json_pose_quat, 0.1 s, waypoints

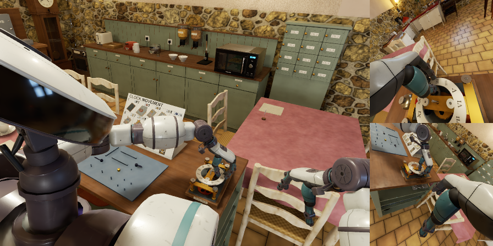R 495 -456 251, 0 0 -100, 87 50 -1, 119, tips 21 -14 152, 30 130 154, 6 130 155. L 721 -197 93, -2 -1 -100, -24 97 0, 12, tips 22 -39 153, 34 -71 155, 10 -72 154. Base. Camera -108 -245 837, 83 25 -50, 30 -95 3
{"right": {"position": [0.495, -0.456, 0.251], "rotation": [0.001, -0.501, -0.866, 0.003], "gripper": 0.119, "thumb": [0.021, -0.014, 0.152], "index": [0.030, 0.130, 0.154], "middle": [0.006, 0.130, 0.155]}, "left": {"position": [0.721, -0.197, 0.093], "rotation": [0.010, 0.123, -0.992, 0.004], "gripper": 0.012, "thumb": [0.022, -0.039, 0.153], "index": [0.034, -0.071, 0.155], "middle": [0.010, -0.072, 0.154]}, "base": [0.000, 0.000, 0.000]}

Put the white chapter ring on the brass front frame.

{"left": {"rotation": [0.010, 0.120, -0.993, 0.003], "gripper": 0.000, "thumb": [0.025, -0.063, 0.145], "index": [0.031, -0.060, 0.150], "middle": [0.009, -0.062, 0.149]}}
